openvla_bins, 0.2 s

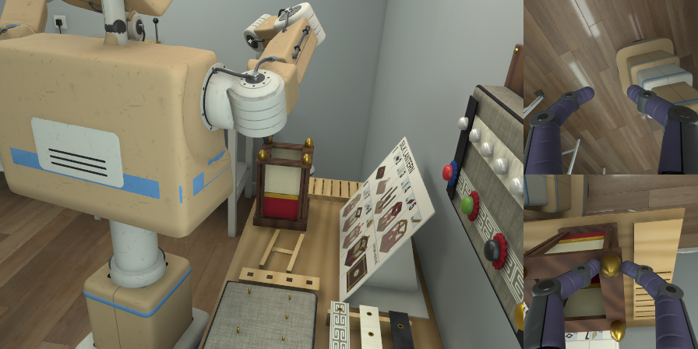R 20 -112 1252, -3 90 43, 29 -40 87, 21, tips 0 -19 146, 0 18 147. L -376 -194 1258, -4 90 43, 84 27 -48, 37, tips 0 27 146, 0 -26 146. Base. Camera 668, 3 -90 -43

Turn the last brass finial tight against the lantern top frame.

128 127 128 129 110 120 58 128 125 128 128 130 128 128 128 128 128 128 128 75 128 128 128 128 128 128 128 128 128
